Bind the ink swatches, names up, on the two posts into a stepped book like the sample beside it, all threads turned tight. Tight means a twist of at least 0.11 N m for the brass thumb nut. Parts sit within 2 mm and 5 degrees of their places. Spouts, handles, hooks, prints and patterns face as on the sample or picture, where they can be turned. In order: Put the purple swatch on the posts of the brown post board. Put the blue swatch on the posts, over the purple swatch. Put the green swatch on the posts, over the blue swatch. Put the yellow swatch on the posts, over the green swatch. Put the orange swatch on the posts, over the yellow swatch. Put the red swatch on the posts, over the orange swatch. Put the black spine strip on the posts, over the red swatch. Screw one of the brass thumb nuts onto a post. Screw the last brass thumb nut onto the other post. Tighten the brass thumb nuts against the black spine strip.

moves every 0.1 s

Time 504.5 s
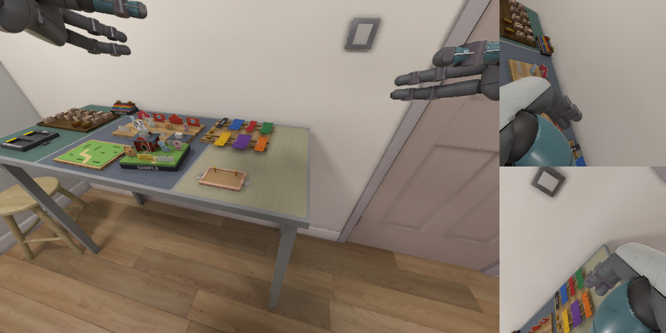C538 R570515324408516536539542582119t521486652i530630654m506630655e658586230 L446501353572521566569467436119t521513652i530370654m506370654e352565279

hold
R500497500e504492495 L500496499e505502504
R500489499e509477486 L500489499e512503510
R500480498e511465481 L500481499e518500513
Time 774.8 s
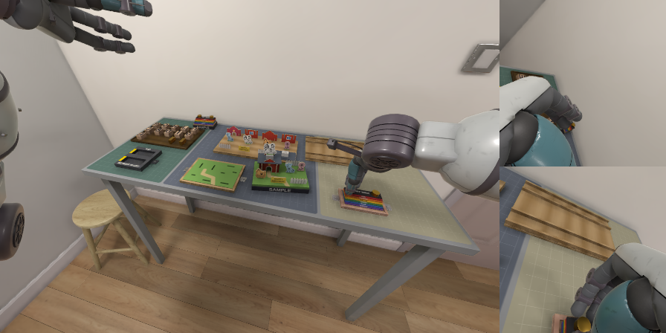C538 R584600351500600501558499582025t522536653i534579654m509585655e658529257 L447500357572520566569467435119t521514652i530370654m506370654e371580296

Ri500505501m500501500
Ri500499501m500497500
Ri500497500m500496500
Ri500498500m500497500
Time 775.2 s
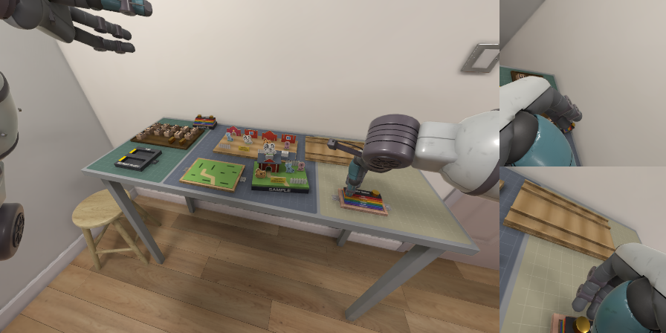C538 R584600351500600501558499582030t522533653i534583655m509584655e658529257 L447500357572520566569467435119t521514652i530370654m506370654e371580296

Rm500498500
Rt500501500i500498500m500498500
Rt500504500i500495500m500495500
Ri500495500m500495500
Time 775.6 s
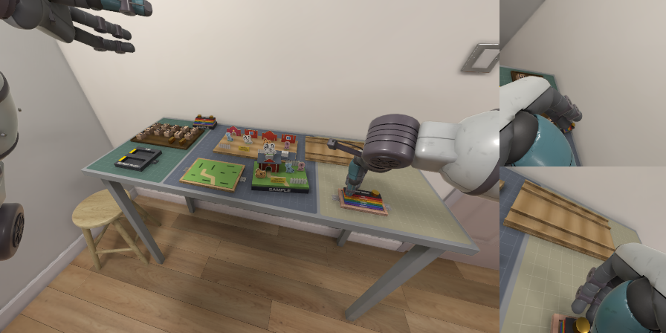C538 R584600351500600501558499582024t522535653i534579655m509581655e658529257 L447500357572520566569467435119t521514652i530370654m506370654e371580296

Rt499504500i500495500m500498500
Rt499504500i500495500m500500499
Ri500495500
Rt500504500i500495500
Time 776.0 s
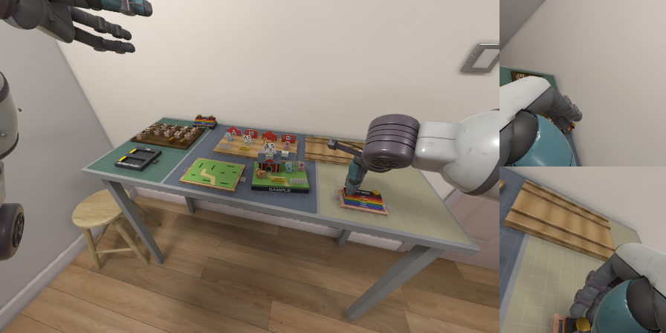C538 R584600351500600501558499582017t521540653i534573655m509581655e658529257 L447500357572520566569467435119t521514652i530370654m506370654e371580296

Rt500504500i500496500
Rt500504500i500499500
Rt500503499i499497499m499497499
Rt501510497i499494498m499493498
Rt502517494i498490496m499490496
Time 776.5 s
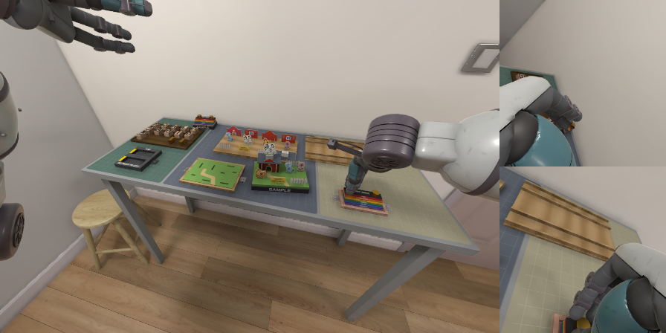C538 R584600351500600501558499582013t521542653i534571655m509581655e658529257 L447500357572520566569467435119t521514652i530370654m506370654e371580296

R500500500499502500500t502518494m499489496
R500500500499512500500t502518494i498491497m499488496
R500500500500520500500
R500501500500515500500m499487495
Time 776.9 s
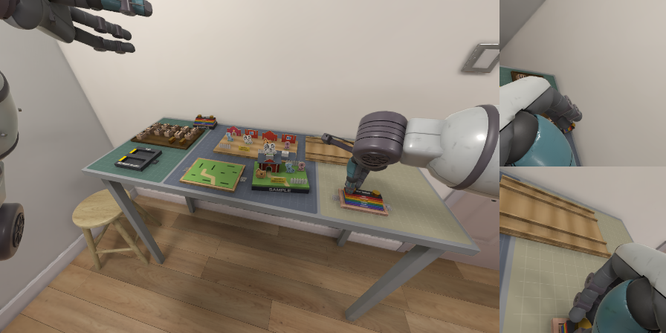C538 R583600351500600501571499570012t518543653i533567654m509583656e655529261 L447500357572521566569467436119t521514652i530370654m506370654e371580296

R501501499499507500500m499487495
hold
hold
hold
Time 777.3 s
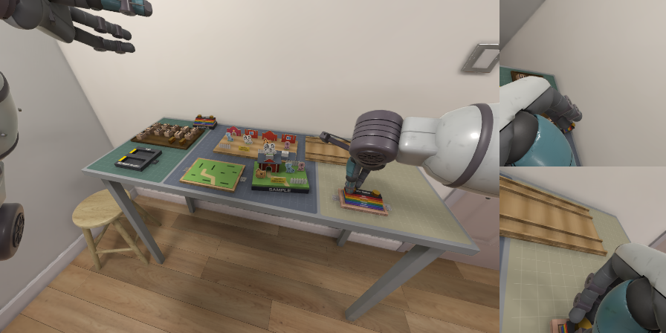C538 R583600351500600501573499569012t518543653i533567654m510583656e654529262 L447500357572520566569467435119t521514652i530370654m506370654e371580296

R501502499499513500500e492497512
R501502499499522500500
R501502498499517500500
hold
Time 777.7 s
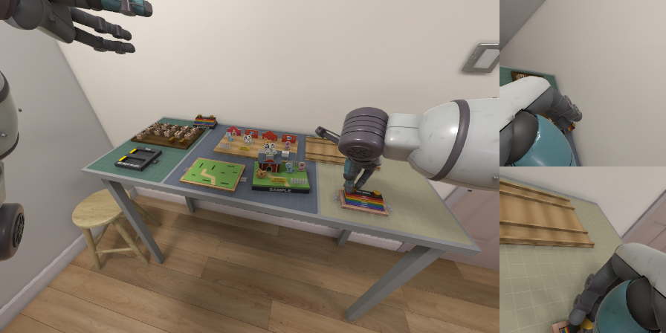C538 R583600351500600501585499553011t515543652i532564652m512586656e651528267 L447500357572521566569467436119t521514652i530370654m506370654e371580295

hold
hold
hold
Rt507511497i500502500m497487496
Rt506499499i501512501m498493497
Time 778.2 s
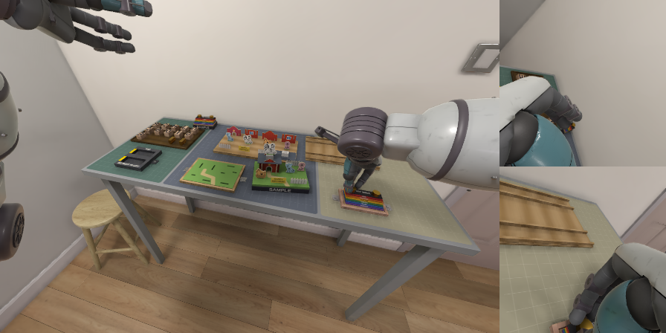C538 R583600352500600501585499553012t516543652i532565653m512586656e651528268 L447500357572520566569467435119t521514652i530370654m506370654e371580296

Rt506491501i501513501m498496498
R502502497t505490501i501516502
Ri501509501
Rm497494498
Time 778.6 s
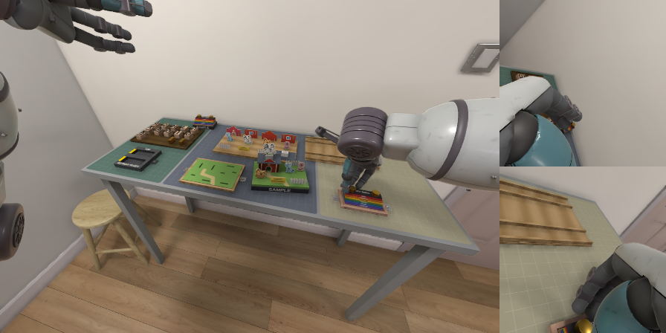C538 R583600351500600501585499552030t522534653i534582654m512587656e651528268 L447500357572521566569467435119t521514652i530370654m506370654e371580296

Rt500499500m497493497
Rm497492497
Rm497491497
Rm497490497
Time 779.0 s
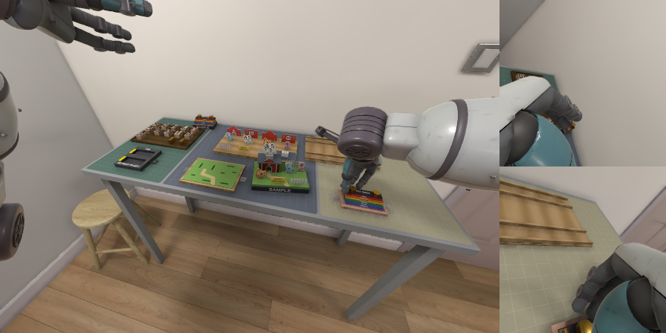C538 R583600352500600501585499552031t522533653i534582654m510587655e651528268 L447500357572521566569467435119t521514652i530370654m506370654e371580296

Rm497489497
hold
R500501496499500500500m498488496
R500496495499494500500m498488496
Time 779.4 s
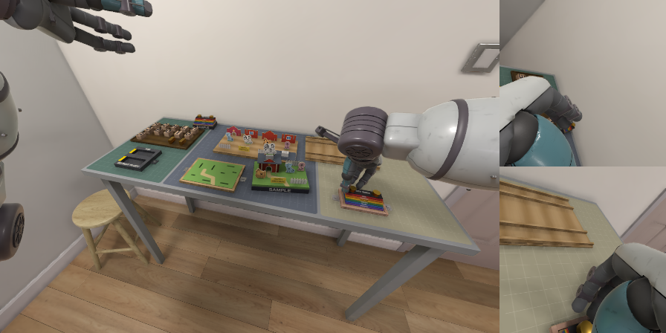C538 R583600352500600501584499554030t522533653i534582654m509586655e651528267 L447500357572521566569467435119t521514652i530370654m506370654e371580296

R500492495498485500500m498487496
R501493496498468501500e521496468
R501498497499454501500m499489496e526501453
R502500497500450501500t500501500m500495498
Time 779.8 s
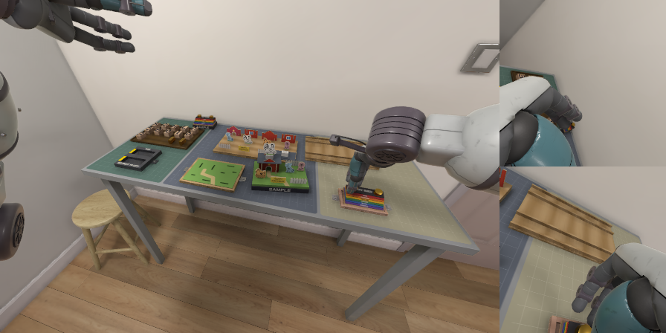C538 R584597351501600499545500589025t522533653i534582654m507574652e658528256 L447500357572520566569467435119t521514652i530370654m506370654e371580296

R503501498500451502500t499501500m500499499e523505454
R502501500500455502500m500503501e516499462 Le500500500
R501499501501461502500m502508503
R501500500500464502500m502508503
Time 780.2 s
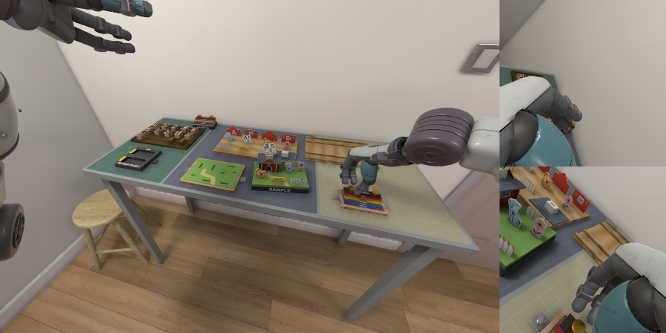C538 R584598350501600499483501599026t522534653i534582654m508578653e665529241 L447500357572520566569467435119t521514652i530370654m506370654e371580296

R502500500500466502500e505501488 Le499499500
R503501501500467502500
R502499501500468502500
R501499501500468502500
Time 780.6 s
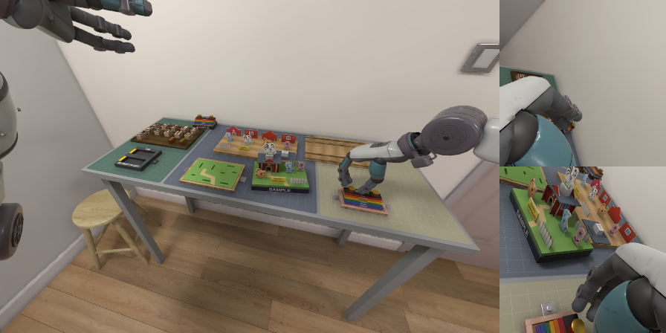C538 R585597350501600500438501579028t521534653i534582654m509582654e666530238 L447500357572520566569467435119t521514652i530370654m506370654e370579296

R501500502500467501500e497515511
R501501502500466501500
R501501501499465501500
R501500501499462501500
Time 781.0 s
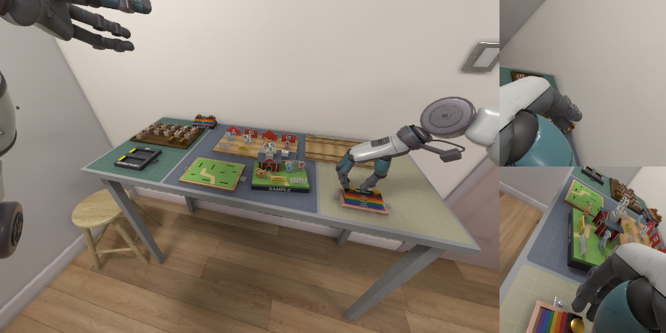C538 R585597351501600500407500538028t521534653i534582654m509582654e664535244 L447499357572520566569467435119t521514652i530370654m506370654e370579296

R500500501499457501500
R499500502500463501500
R499500502500480500500
hold
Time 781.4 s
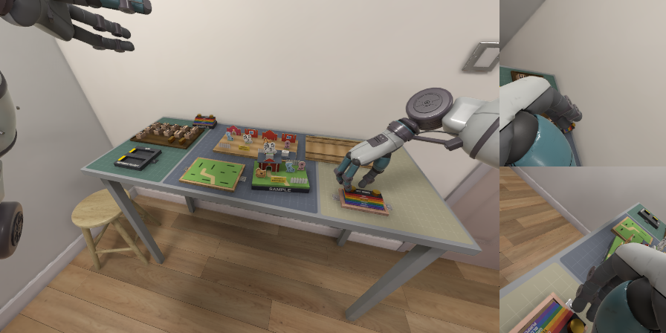C538 R585597351500600500400500497028t521534653i534582654m509582654e659538255 L447499357572521566569467436119t521514652i530370654m506370654e370579296

hold
hold
R500502501499508500500
R500504501499516500500
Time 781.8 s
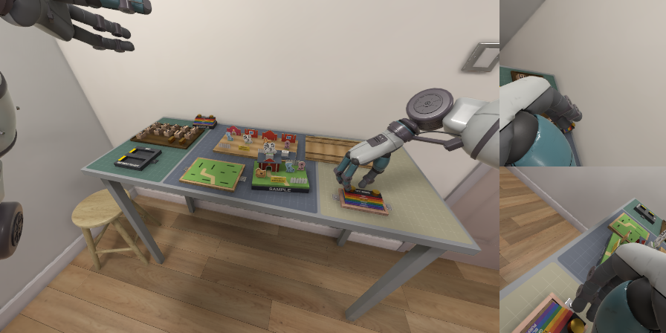C538 R585598351500600499400500505028t521534653i534582654m509582654e659538255 L447499357572520566569467435119t521514652i530370654m506370654e370579296

R501505500500518500500e508497484
R501504499501519500500e508495483
R500502499501524500500e509494480
R500502499500527500500
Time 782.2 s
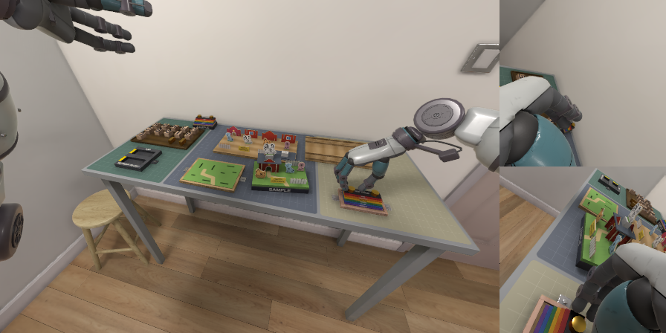C538 R585600351500600499407501537028t521534653i534582654m509582654e662537248 L447500357572520566569467435119t521514652i530370654m506370654e370580296

R500501499500518500500
R500500500501507500500
R500501500
hold
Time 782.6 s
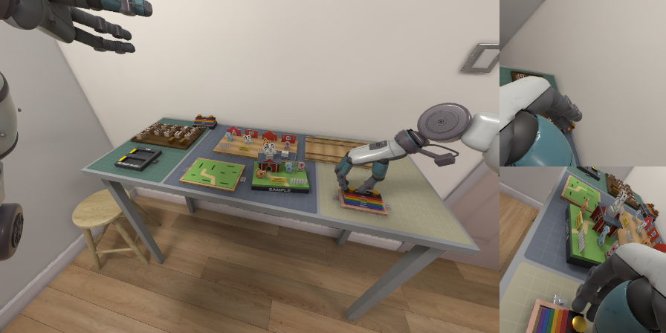C538 R585600351500600500412500548028t521534653i534582654m509582654e664537244 L447500357572520566569467435119t521514652i530370654m506370654e370579296

hold
hold
Rt500504500i500498500m500497500
Rt500505500i500496500m500496500
Rt500505500m500495500
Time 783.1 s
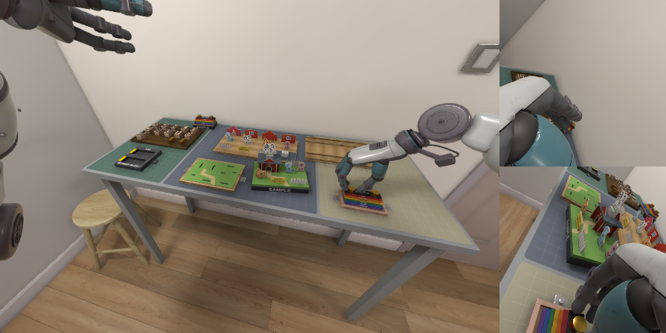C538 R585600351500600500412500547021t522537653i534579654m509579654e664537244 L447500357572520566569467435119t521514652i530370654m506370654e370579296

Rt500504500i500496500m500495500
Rt500504500i500496500m500495500
Rt500504500i500496500m500495500
Rt500504500i500496500m500496500
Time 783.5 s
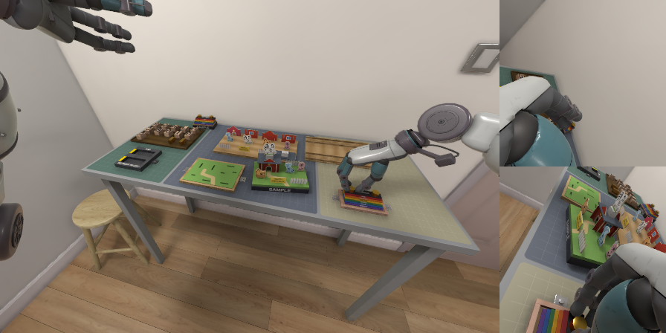C538 R585600351500600500412500547013t522541654i534575655m509573655e664537244 L447500357572520566569467435119t521514652i530370654m506370654e370579296

Rt500502500i499500500m500500499
R500500500t500505498i499499499m500499499
hold
R500500500500504500500t500506498i499496499m500496499
R500500499500511500500
R499500499500512500500t501505499
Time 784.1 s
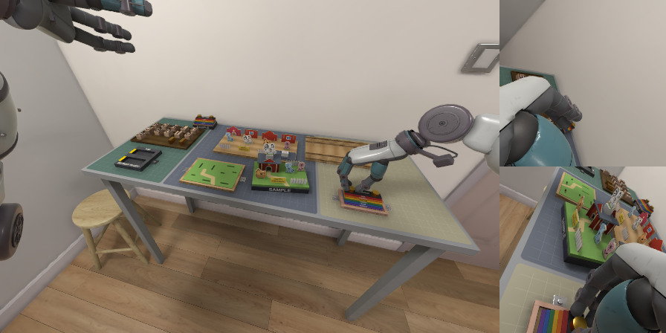C538 R585600351500600500416500554012t521542653i533576654m509573654e665536243 L447500357572520566569467435119t521514652i530370654m506370654e370579296

R500500500500507500500
R500500500
hold
hold
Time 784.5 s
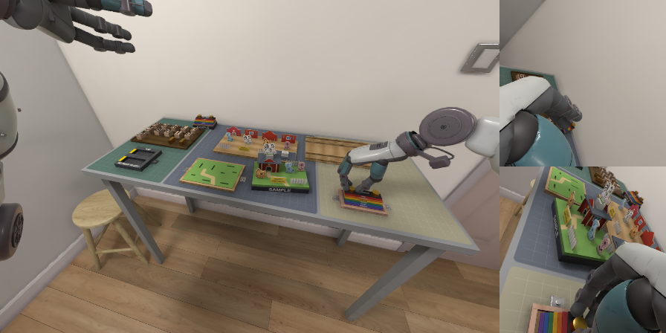C538 R585600351500600500419500559012t520542653i533575654m509573654e665536242 L447500357572520566569467435119t521514652i530370654m506370654e370579296

Rt503511497i499495499m499495498
R500500500500502500500t504518495i499492498m499491497
R500501500500513500500t504520494i499490497m499490496
R500502500500522500500
R500502499501517500500e502494493
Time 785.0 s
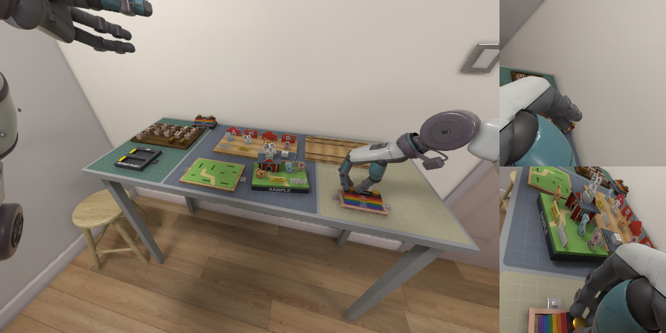C538 R585600351500600499430500572009t519544653i534574654m508572654e666535240 L447500357572520566569467435119t521514652i530370654m506370654e370580296

hold
Rt506518494
hold
R500502500500502500500
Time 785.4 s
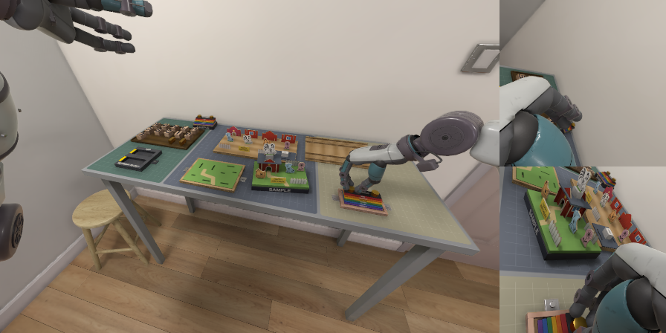C538 R585600351500600500435500576009t519544653i534574654m508572654e666534239 L447500357572520566569467435119t521514652i530370654m506370654e370580296

R500502500500513500500
R500503500500522500500t507519494
R500502500500517500500
R500502500t510518494m500490495
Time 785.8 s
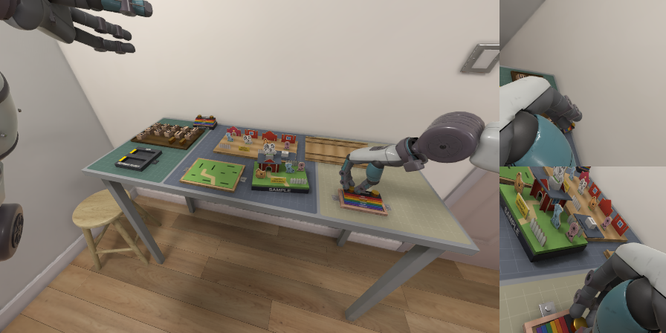C538 R585600351499600500452500588008t517544652i534573654m508572655e667534238 L447500357572520566569467435119t521514652i530370654m506370654e370580296

hold
hold
R500502500500513499500t511522492i497490496m499488494
R499502500500524499500t512527490i497488495m499485493
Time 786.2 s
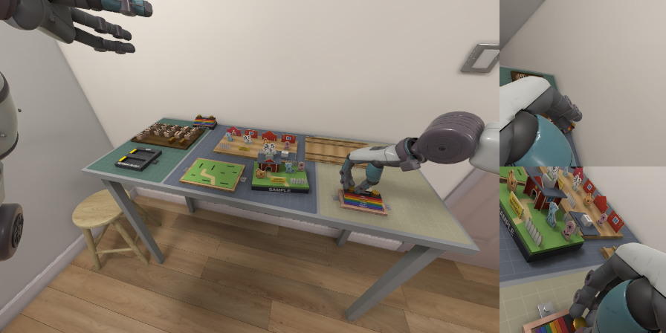C538 R585600351500600500460500591008t517545652i534572654m509573654e666534238 L447500357572520566569467435119t521514652i530370654m506370654e370580296

R500502500500518500500t513528489i497487495m498484492
R500502500500507500500t515528489
R501503500i497489496
Rt509525490i497490496m500487494
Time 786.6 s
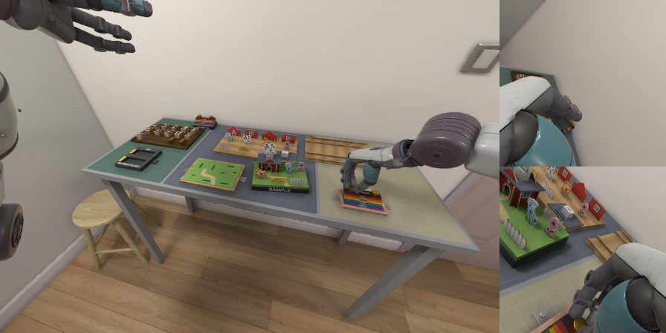C538 R585600351500600500474500597004t516546652i535571653m507571654e666534238 L447500357572520566569467435119t521514652i530370654m506370654e370580296

Rt508522492i497491497m500489495
Rt508514495i498495498m500495497
Rt507499500i499504500m501504500
Rt506488502i499510501m501511501
Rt506487502i499510501m501510501
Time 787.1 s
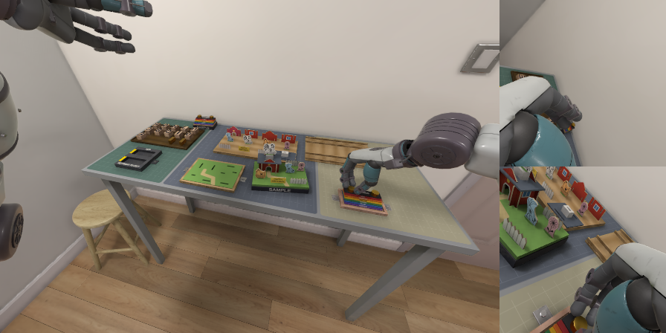C538 R585600351500600500474500597018t519540652i534578654m508578654e666534238 L447500357572520566569467435119t521514652i530370654m506370654e370580296

Rt506487502i499509501m501509501
Rt502495501i500505501m501503500
Rt500499500
Rt499502500i500499500m500499500
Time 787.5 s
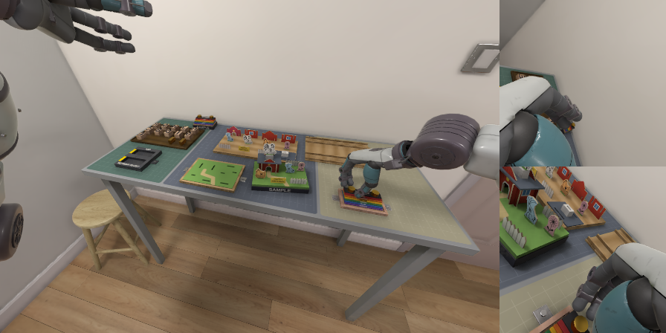C538 R585600351500600500475500597031t522532654i534584655m509583655e666534238 L447500357572520566569467435119t521514652i530370654m506370654e370580296

hold
hold
R499491500e500494500
R500483499500499500500e499491500
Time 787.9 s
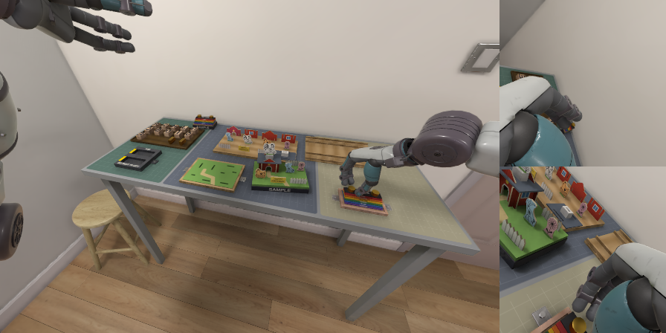C538 R585597350500600500474500597029t522534654i533583655m509583655e666533238 L447500357572521566569467435119t521514652i530370654m506370654e370579296

R503485498500492500500
R508493497500485500500
R515497497500483500500
R520498497500482501500
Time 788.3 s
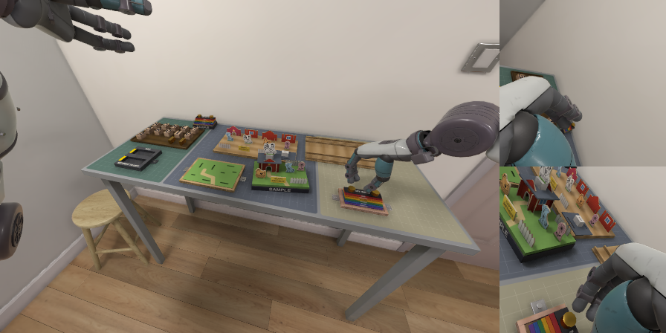C538 R589594349501600500454500589029t522534654i533583655m509583655e667532234 L447500357572520566569467435119t521514652i530370654m506370654e370579296

R523499495500482501500
R525501494500482501500
R522503494499482500500
R518504496499482500500e500500500
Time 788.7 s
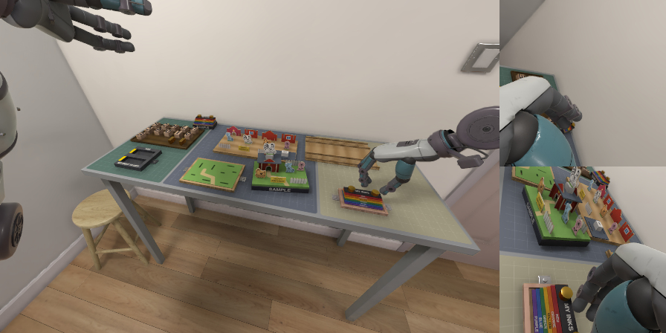C538 R599595347500600500432500573029t522534654i533583655m509583655e669535229 L447500357572520566569467435119t521514652i530370654m506370654e370579296

R511505498500482500500
R506506499500484500500
R503509500499490500500
R501511500
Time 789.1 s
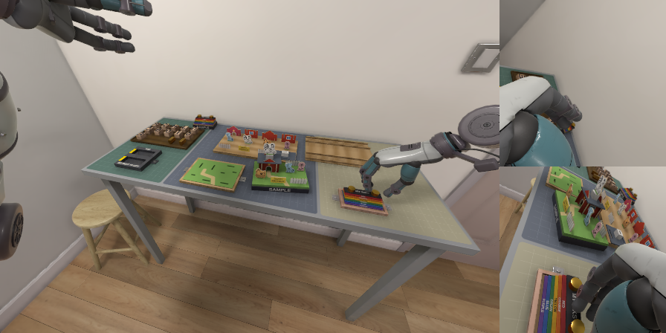C538 R602598346500600500419500559029t522534654i533583655m509583655e669536231 L447500357572520566569467435119t521514652i530370654m506370654e370579296

R500508500
hold
hold
R500500500
Rt500503500i500497500m500498500
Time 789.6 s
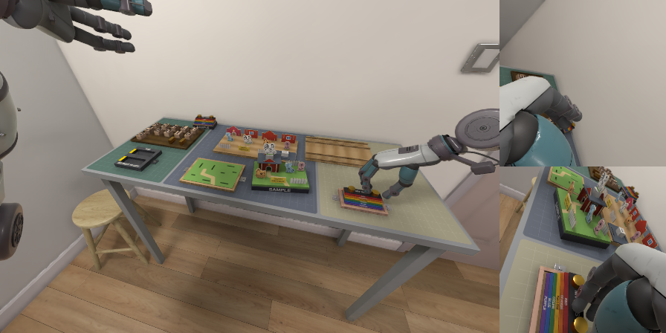C538 R602600346500600500419500559028t522534654i533583655m509583655e669536231 L447500357572520566569467435119t521514652i530370654m506370654e370579296

Rt500506500i500494500m500494500
hold
Rt500506500i500494500m500494500
Rt500505500i500494500m500494500
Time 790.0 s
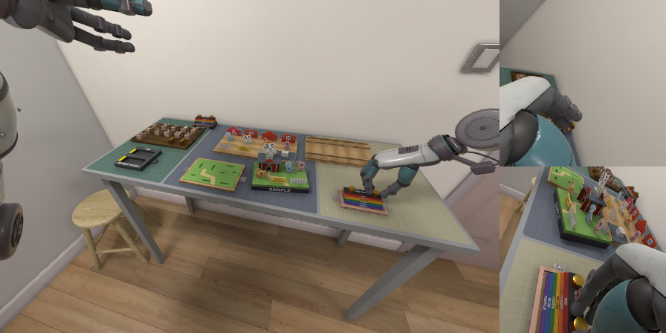C538 R602600346500600500419500559015t522541654i533576655m509576655e669536231 L447500357572520566569467435119t521514652i530370654m506370654e370579296

Rt500505500i500494500m500494500
Rt500503499i500499499m500499499
Rt500507498i499498499m500498498
R500501500500501500500
R500500500501507500500t500508498i500495499m499496499
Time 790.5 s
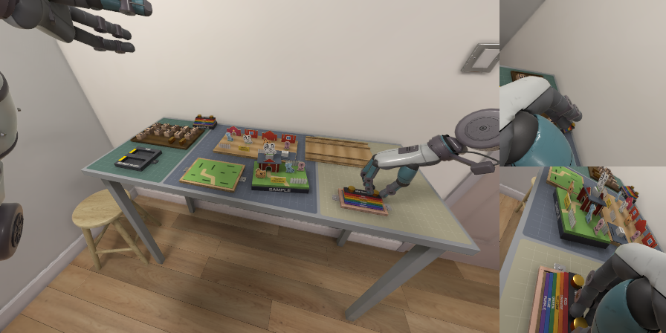C538 R602600346500600500420500560012t522542654i533575655m509575655e669536231 L447500357572520566569467435119t521514652i530370654m506370654e370579296

R500500500501513500500
R500500499500510500500
R500500499500504500500
hold
